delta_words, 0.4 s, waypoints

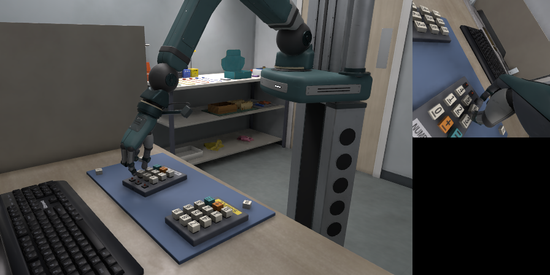R -173 313 731, -5 98 21, -59 14 -79, 9, tips 15 28 125, 15 62 126, 6 43 74. Camera 365, 0 30 95, 100 0 0

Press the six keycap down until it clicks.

R right 2 down 6 away 2 tipnear 1 cw 3 tipright 1 close 9t500509499i501492499m500500500
